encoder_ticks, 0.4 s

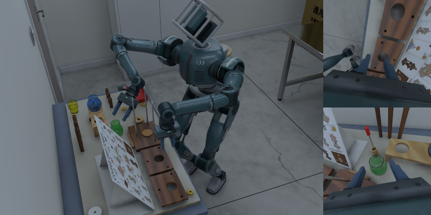R joints 113 39 -121 117 -137 62 97, 554 -153 123, 77 0 -64, 0 -100 0, 70. L joints 105 29 -102 62 -77 93 92, 587 226 160, 0 0 -100, 87 -49 0, 39. Torso joints 306. Base. Camera 1400 987 1252, -57 -55 -61, -67 74 -5
3328,2491,667,3379,490,2755,3148,70,3245,2383,889,2752,1177,3103,3095,39,306,0,0,2048

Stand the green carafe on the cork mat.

3322,2487,668,3371,487,2752,3150,70,3245,2383,889,2751,1178,3103,3095,39,306,0,0,2048
